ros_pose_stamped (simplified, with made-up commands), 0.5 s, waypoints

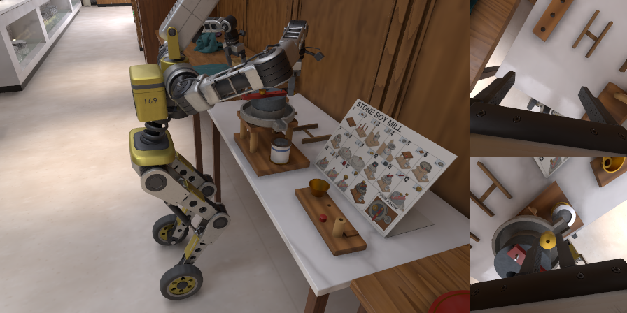R 424 -190 296, 0 0 -100, -43 -90 1, 25. L 385 301 251, 24 9 -97, 34 -94 0, 110. Base. Camera -108 -1144 697, 27 80 -54, 95 -31 1
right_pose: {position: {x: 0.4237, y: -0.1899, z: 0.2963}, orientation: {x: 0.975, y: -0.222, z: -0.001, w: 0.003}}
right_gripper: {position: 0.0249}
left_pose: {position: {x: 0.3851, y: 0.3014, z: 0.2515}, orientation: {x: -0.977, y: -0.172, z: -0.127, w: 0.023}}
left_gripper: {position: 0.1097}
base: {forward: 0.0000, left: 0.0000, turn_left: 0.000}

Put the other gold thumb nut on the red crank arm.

right_pose: {position: {x: 0.4239, y: -0.1055, z: 0.3054}, orientation: {x: 0.991, y: -0.133, z: 0.000, w: 0.002}}
right_gripper: {position: 0.0000}
left_pose: {position: {x: 0.3850, y: 0.3015, z: 0.2522}, orientation: {x: -0.977, y: -0.172, z: -0.127, w: 0.022}}
base: {forward: -0.0001, left: 0.0001, turn_left: 0.000}
